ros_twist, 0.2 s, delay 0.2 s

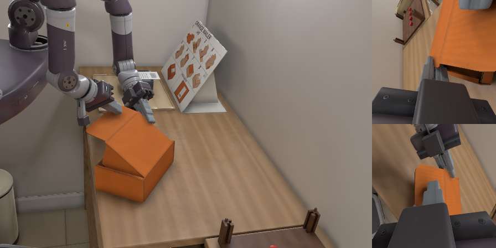R 369 31 188, 54 56 -63, 81 -13 57, 0. L 463 68 138, 50 -74 -46, -59 10 -80, 6. Base. Camera 574 -1072 788, 0 87 -49, 99 5 11

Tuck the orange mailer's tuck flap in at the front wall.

right_twist: {linear: {x: 0.068, y: -0.013, z: -0.078}, angular: {x: 0.00, y: 0.00, z: 0.00}}
right_gripper: {position: 0.000}
left_twist: {linear: {x: 0.000, y: 0.000, z: 0.000}, angular: {x: 0.00, y: 0.00, z: 0.00}}
left_gripper: {position: 0.004}
cmd_vel: {linear: {x: 0.000, y: 0.000}, angular: {z: 0.00}}
